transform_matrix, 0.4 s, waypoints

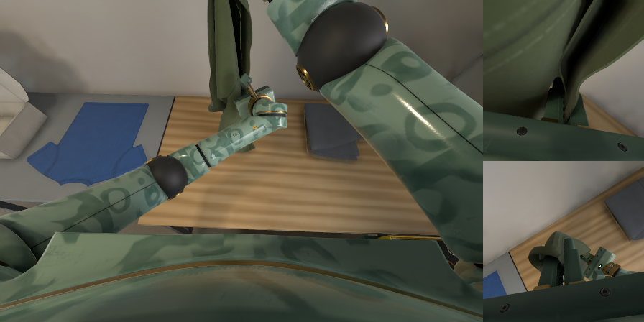R 580 29 1341, 58 -22 -78, -36 -93 0, 4. L 605 3 1028, 86 34 -37, 42 -89 16, 4. Base. Camera 103 1 1454, 49 1 -87, 2 -100 0
right matrix: 0.730 -0.363 0.579 0.580 -0.286 -0.932 -0.224 0.029 0.621 -0.003 -0.784 1.341; gripper: 0.004
left matrix: 0.280 0.421 0.863 0.605 0.297 -0.893 0.339 0.003 0.913 0.161 -0.375 1.028; gripper: 0.004
base: 0.000 0.000 0.000

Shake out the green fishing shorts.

right matrix: 0.722 -0.359 0.591 0.580 -0.293 -0.933 -0.208 0.026 0.626 -0.023 -0.779 1.341; gripper: 0.007
left matrix: 0.314 0.376 0.872 0.592 0.259 -0.917 0.302 0.004 0.913 0.131 -0.386 1.034; gripper: 0.006
